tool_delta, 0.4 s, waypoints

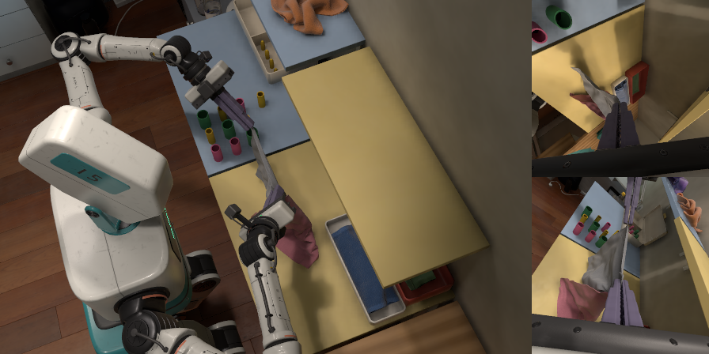R -80 1259 624, 12 58 81, 77 -57 29, 3. L -155 1257 824, 63 61 -48, 77 -57 29, 3. Base. Camera 1515, -8 88 47, 100 9 0

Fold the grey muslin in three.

R499500499500500500497 L500500500500500500503 B500500500
